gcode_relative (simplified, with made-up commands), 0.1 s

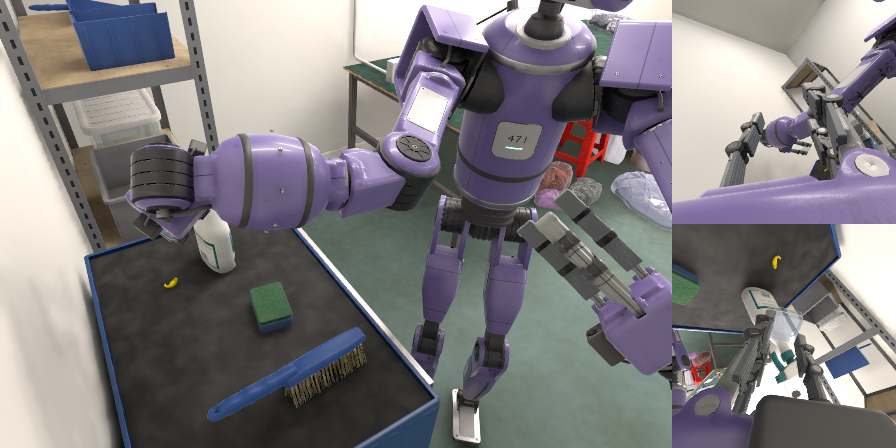R 476 -575 225, -57 -42 -70, -8 -83 56, 36. L 566 -21 375, -41 -78 46, -87 20 -44, 62. Camera 1006 -160 680, -77 -20 -61, -25 97 0

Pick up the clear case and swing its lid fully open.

T1 G91 G1 X5.7 Y-1.5 Z29.0 A-5.6 B4.0 C3.7 S30.1
